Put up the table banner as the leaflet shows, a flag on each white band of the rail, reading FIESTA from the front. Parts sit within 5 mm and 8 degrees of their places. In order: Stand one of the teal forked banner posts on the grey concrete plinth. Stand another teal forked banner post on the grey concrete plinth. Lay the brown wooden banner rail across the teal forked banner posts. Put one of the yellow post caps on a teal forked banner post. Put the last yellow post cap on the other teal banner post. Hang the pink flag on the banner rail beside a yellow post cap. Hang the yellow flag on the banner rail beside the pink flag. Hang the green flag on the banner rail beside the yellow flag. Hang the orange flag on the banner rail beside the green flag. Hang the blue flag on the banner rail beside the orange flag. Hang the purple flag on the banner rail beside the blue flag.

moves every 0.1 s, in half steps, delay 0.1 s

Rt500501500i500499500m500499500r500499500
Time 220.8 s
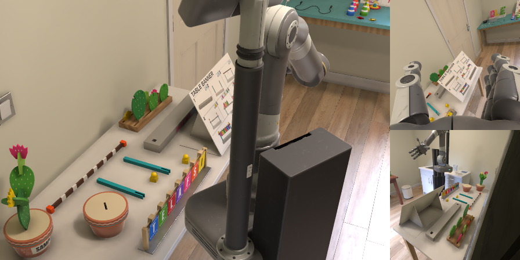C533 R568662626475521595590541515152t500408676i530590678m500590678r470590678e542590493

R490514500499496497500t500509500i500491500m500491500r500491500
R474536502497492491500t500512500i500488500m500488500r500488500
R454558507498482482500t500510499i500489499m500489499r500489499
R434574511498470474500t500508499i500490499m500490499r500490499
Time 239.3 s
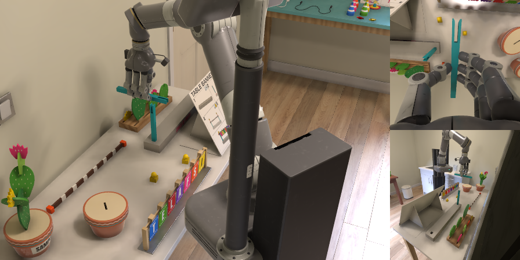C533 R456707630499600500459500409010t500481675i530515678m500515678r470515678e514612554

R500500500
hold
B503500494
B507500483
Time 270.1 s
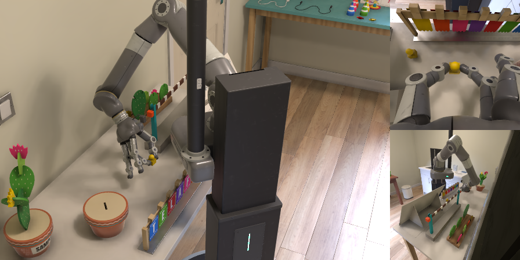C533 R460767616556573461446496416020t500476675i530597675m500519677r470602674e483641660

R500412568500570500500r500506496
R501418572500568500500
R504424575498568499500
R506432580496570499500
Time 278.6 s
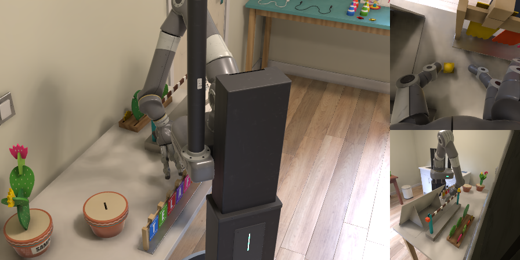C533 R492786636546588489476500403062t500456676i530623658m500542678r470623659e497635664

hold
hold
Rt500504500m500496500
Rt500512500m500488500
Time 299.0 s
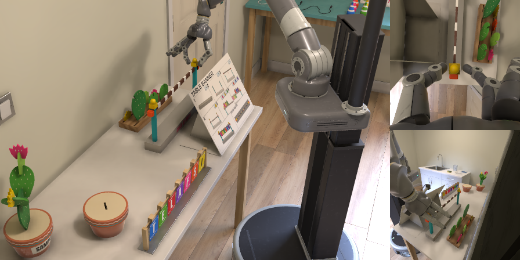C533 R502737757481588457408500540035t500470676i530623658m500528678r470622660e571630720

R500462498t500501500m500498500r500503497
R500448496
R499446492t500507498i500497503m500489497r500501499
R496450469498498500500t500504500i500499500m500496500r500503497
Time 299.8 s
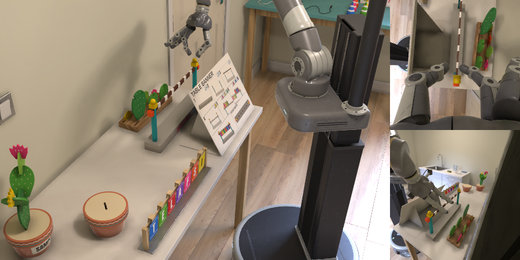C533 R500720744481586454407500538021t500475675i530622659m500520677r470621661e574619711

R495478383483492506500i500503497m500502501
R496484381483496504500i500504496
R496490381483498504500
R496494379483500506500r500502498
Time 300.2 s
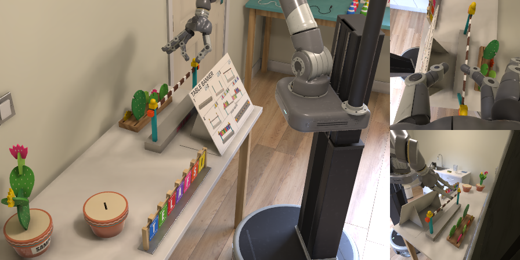C533 R500715718480580444406500534026t500474676i530622659m500524678r470623658e578610701

R498498381483502506500
R500502381483502504500
R498506379485502504500e511482475
R498510379485504506500
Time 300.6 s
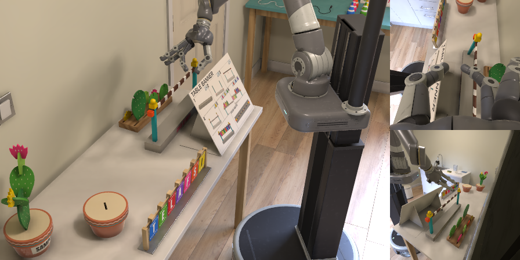C533 R499715691476572435406500534026t500474676i530622659m500524678r470623659e581604693

R500512381487506507500
R500516381487506505500
R498518381489506505500
R497524383491506505500
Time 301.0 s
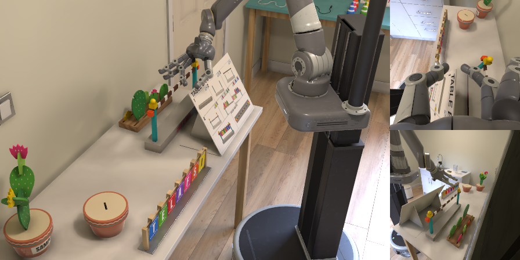C533 R499717664471564429407500538026t500474676i530622659m500524678r470623659e582601687

R499526383492504503500
R499530383494502503500
R497536385498502502500
R497542387
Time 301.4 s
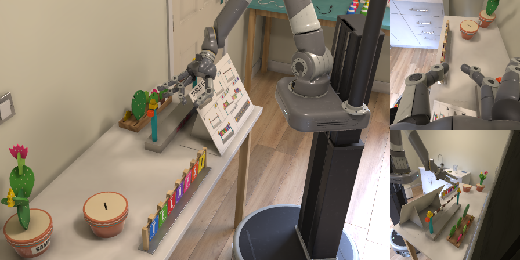C533 R499723637468559426408500540026t500474676i530622659m500524678r470623659e578601684

R497546389
R496552393
R494560397
R493570405
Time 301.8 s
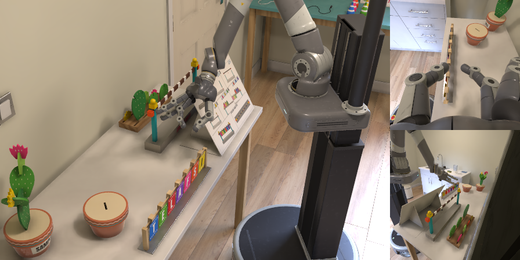C533 R498735610468559426409500540026t500474676i530622659m500524678r470623659e561610684

R494580417
R493580441
R494568465e433560490
R496544485
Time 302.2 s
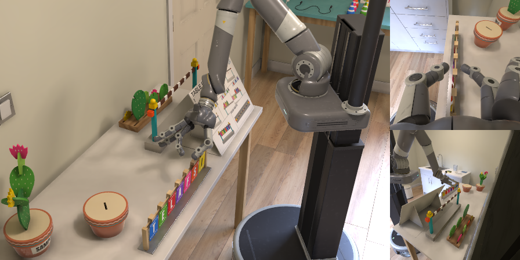C533 R497750594468559426408501540026t500474676i530622659m500524678r470623659e545622683

R496520498
hold
hold
hold
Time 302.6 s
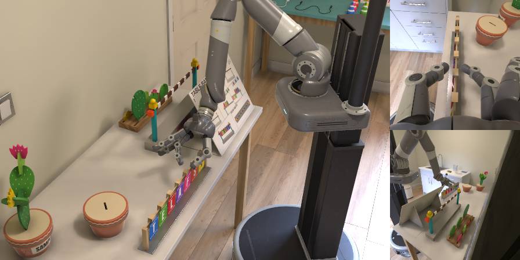C533 R497756592467559426409500541026t500474676i530622659m500524678r470623659e540627683

R496522500
R494544499500502500500
R494548499
R498538502e475536503
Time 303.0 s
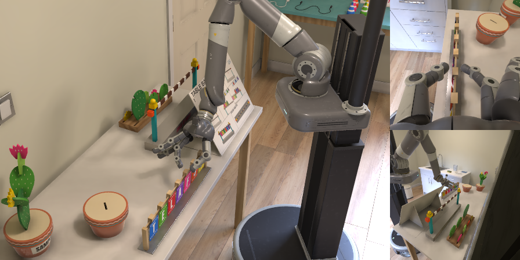C533 R496761592467559426409500541026t500474676i530622659m500524678r470623659e536631682

R500522502e487522505
hold
hold
Rt500504500i500503498m500496500r500502498
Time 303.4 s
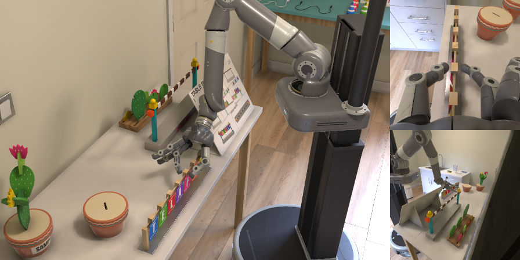C533 R495766592467559427409500541026t500474676i530622659m500524678r470623659e533636683

hold
Rt500506498i500501499m500491497r500501499
Rt500503500i500501499m500497500r500503498
Rt500504500m500496500
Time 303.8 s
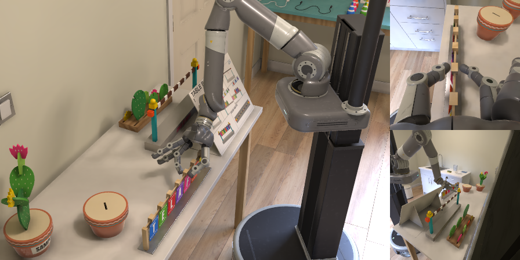C533 R495766592467559427409500542018t500478676i530624658m500519678r470622660e533636683

Rm500498501
Rt500499500m500498500
Rt500507497i500497503m500488495r500497503
Rt500514494i500493506m500478490r500493506
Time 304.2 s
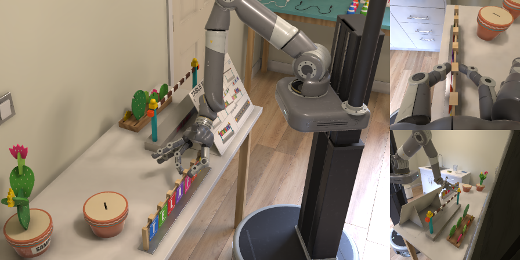C533 R496766592467559427409500542014t500480676i530624657m500517678r470624657e533636683

Rt500519492i500493506m500473486r500493506
Ri500492506r500492506
Ri500492506m500473487r500492506
Ri500492506r500492506
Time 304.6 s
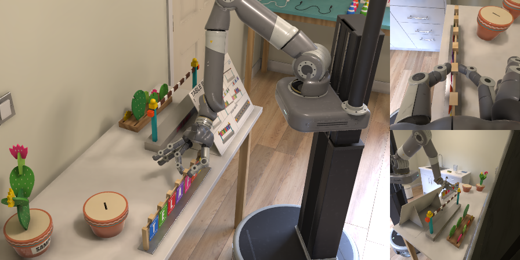C533 R496766592467559427409500542009t500482675i530617664m500515677r470617663e533636683

Ri500492505r500492505
Ri500492505r500492505
R500496500i500493504r500492505
R502478498i500493504r500492504
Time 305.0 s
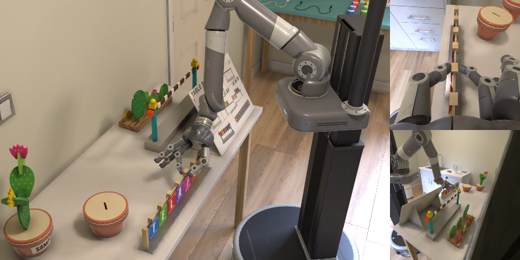C533 R496766592467559427409500542009t500482675i530607671m500515677r470607670e533636683

R506456497
R518446488
R528440483i500497501r500496502e540446485
R532428498e561434497
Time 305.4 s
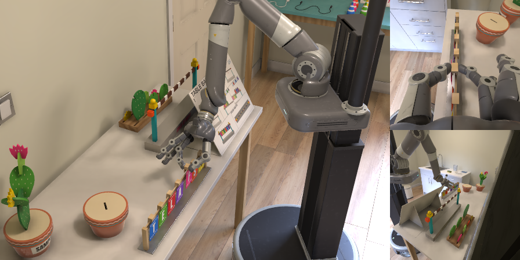C533 R497758591466559427409500542009t500482675i530600674m500515677r470599674e538628680

R533416524i500497501r500496502e585424510
R526416555i500496501
R513424582498502500500
R498434600498504500500
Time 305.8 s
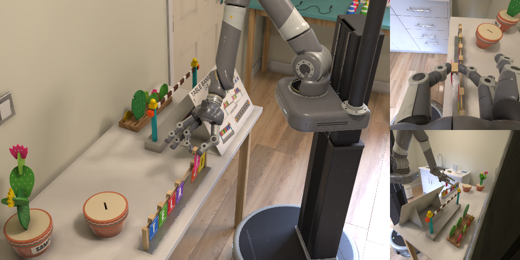C533 R504738598466560427409499542009t500482675i530595676m500515677r470595677e562608683

R490444608498506498500
R479454612498508496500
R471462615498508496500
R462468618498506498500
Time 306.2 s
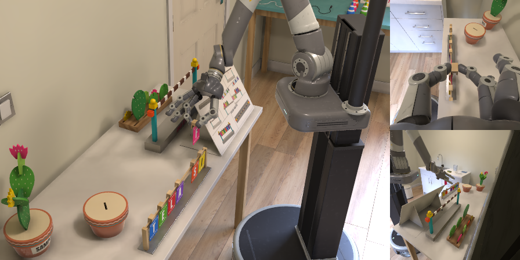C533 R502728619463560429412501547009t500482675i530594676m500515677r470594677e576601681

R456474618498504498500
R450482617498502496500
R444490616
R437502611498496498500
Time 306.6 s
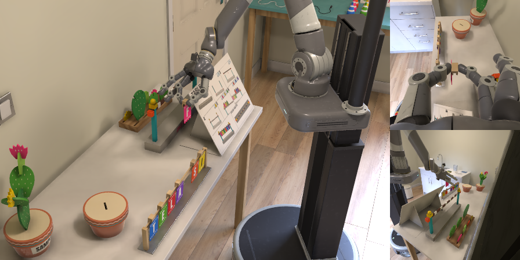C533 R493721645461560430414503550009t500482675i530594676m500515677r470594677e579602686

R431516605498494498500
R427534590498492498500
R425550576498490500500
R438556549
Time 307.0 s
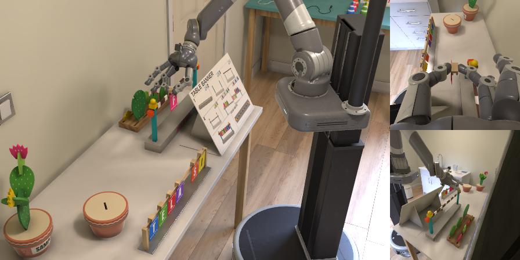C533 R478725668466560427411506546009t500482675i530594676m500515677r470594677e568614700

R455550525500498500500
R477528505
R492510499
hold
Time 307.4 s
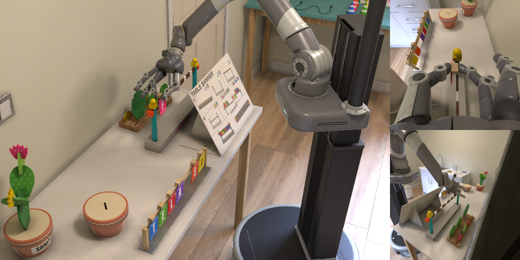C533 R467735675470559425410507542009t500482675i530594676m500515677r470594677e558627707

hold
hold
R498502500502500502500
R496504500502500504500
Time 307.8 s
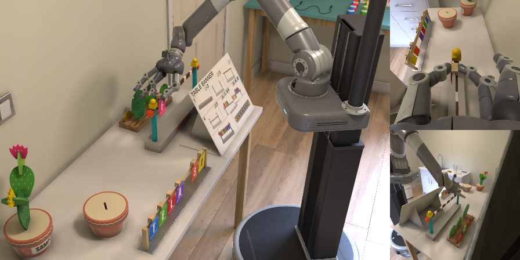C533 R467735675469559426410506543009t500482675i530594676m500515677r470594677e558626707

R494506499501500506500e505506511
R496508500502500504500e503508508
R498510500e500506504
R500512500
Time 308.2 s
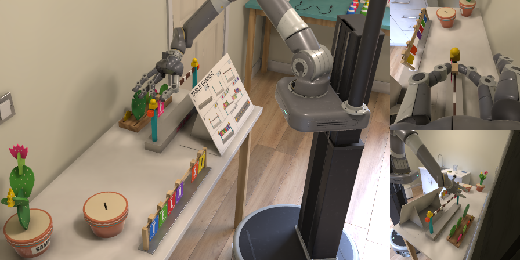C533 R466737675467559426410503543009t500482675i530594676m500515677r470594677e558628709

R500512500
R500512500
R500510500
R500510500
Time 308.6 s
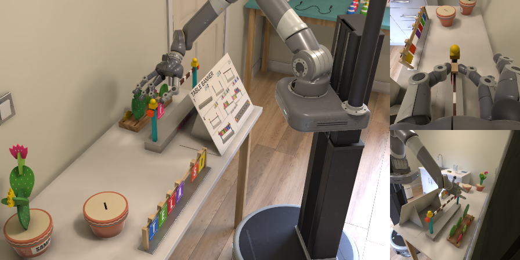C533 R466739675467559426410503543009t500482675i530594676m500515677r470594677e557629709

R500510500
R500508500
hold
hold
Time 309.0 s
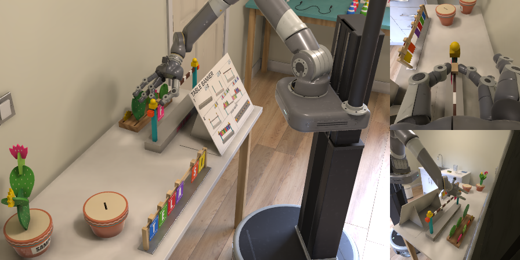C533 R466742675467559426410503543009t500482675i530594676m500515677r470594677e557631710

Rm500475488
Rt500508497m500487495
Rt500499500m500500501
Rt500498500m500501500
Rt500498500m500502499
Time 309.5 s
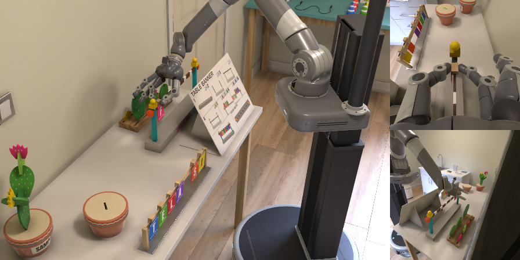C533 R466742675467559426410503543012t500481675i530594676m500516678r470594677e557631710

hold
Ri500504498m500501500r500504498
Rm500501500
hold
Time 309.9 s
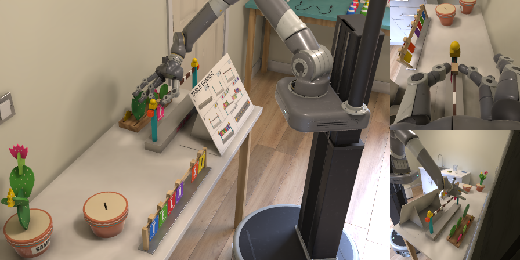C533 R466742675467559426410503543016t500479675i530596675m500518677r470596676e557631710

hold
Ri500505498r500505497
Rt500499500i500513493m500501500r500515491
R500488500t500496501i500515491m500505501r500516490
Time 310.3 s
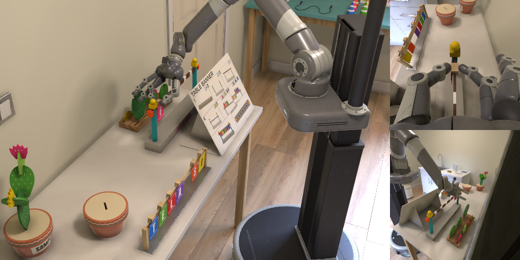C533 R466742675467559426410503543016t500479675i530603672m500519677r470604672e557631710

R500466500t500495501i500515490r500515490
R505446495i500512492r500512492
R512436485i500508494r500509493
R524432467i500507495r500506495
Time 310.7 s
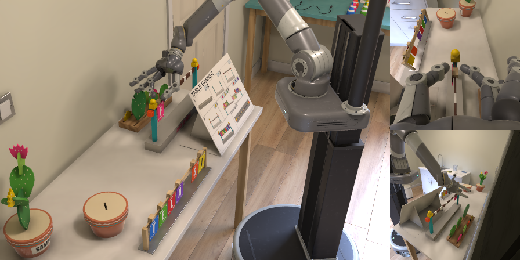C533 R467733674467559427410503543024t500475676i530619662m500523678r470620661e559626708

R539430440502498500500i500505496
R554438418504498498500
R563454407504496498500r500501499
R566476403504496498500i500503497
